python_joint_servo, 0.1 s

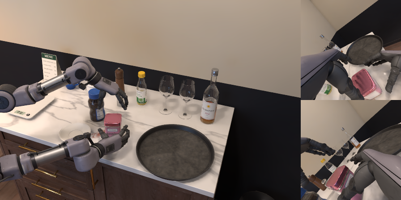R joints 28 -10 63 63 -32 10, 696 4 1007, 29 94 -18, 95 -30 0, 96, tips 15 -12 123, 26 105 124, 5 106 125, -16 106 122, -40 102 103. L joints 49 -18 61 -3 -72 -14, 713 60 1091, 5 -3 -100, -91 40 -6, 96, tips 15 12 123, 26 -105 124, 5 -106 125, -16 -106 122, -40 -102 103. Torso joints 572. Base. Camera 467 -926 1803, 33 76 -56, 92 -39 1
right.servo_j([0.494, -0.180, 1.092, 1.094, -0.556, 0.177])
right.gripper.move(0.096)
right.move_thumb(0.015, -0.012, 0.123)
right.move_index(0.026, 0.105, 0.124)
right.move_middle(0.005, 0.106, 0.125)
right.move_ring(-0.016, 0.106, 0.122)
right.move_little(-0.040, 0.102, 0.103)
left.servo_j([0.859, -0.319, 1.071, -0.050, -1.264, -0.245])
left.gripper.move(0.096)
left.move_thumb(0.015, 0.012, 0.123)
left.move_index(0.026, -0.105, 0.124)
left.move_middle(0.005, -0.106, 0.125)
left.move_ring(-0.016, -0.106, 0.122)
left.move_little(-0.040, -0.102, 0.103)
torso.move(0.572)
base.move(0.000, 0.000, 0.000)

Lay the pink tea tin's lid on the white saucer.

right.servo_j([0.544, -0.208, 0.966, 1.188, -0.486, 0.052])
left.servo_j([0.832, -0.311, 1.028, -0.045, -1.195, -0.253])
